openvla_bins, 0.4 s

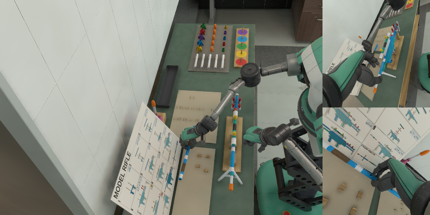R 141 204 1633, 11 66 74, -97 -10 23, 11, tips 15 32 124, 24 59 125, 6 58 125, -10 41 61, -20 37 57. L 386 155 1286, 13 67 74, 54 57 -61, 36, tips 15 -21 125, 24 -72 125, 6 -72 125, -10 -40 66, -22 -39 59. Base. Camera 2188, -12 -67 -74

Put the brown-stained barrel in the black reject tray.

133 55 113 130 130 137 0 128 128 128 128 128 128 128 128 128 128 128 128 128 128 128 128 128 128 128 128 128 95 128 128 128 128 128 128 128 128 128 128 128 128 128 128 128 128 128 128
